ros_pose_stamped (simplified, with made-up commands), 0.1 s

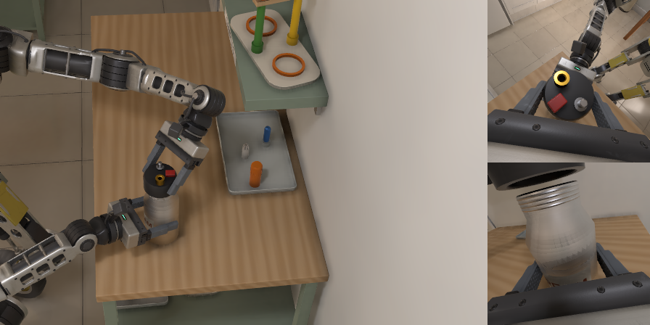R 544 82 78, 62 77 -17, 78 -63 0, 81. L 539 78 201, -29 -60 -75, -90 43 0, 75. Camera 998 -906 1475, -18 64 -74, 94 34 7
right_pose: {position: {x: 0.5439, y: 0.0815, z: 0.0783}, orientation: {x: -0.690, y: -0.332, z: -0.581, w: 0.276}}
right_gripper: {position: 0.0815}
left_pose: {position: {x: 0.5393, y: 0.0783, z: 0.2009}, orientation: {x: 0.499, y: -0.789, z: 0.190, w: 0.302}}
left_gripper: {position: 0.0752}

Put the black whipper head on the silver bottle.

right_pose: {position: {x: 0.5436, y: 0.0815, z: 0.0783}, orientation: {x: -0.691, y: -0.332, z: -0.580, w: 0.277}}
right_gripper: {position: 0.0713}
left_pose: {position: {x: 0.5407, y: 0.0785, z: 0.1973}, orientation: {x: 0.500, y: -0.789, z: 0.191, w: 0.302}}
left_gripper: {position: 0.0651}
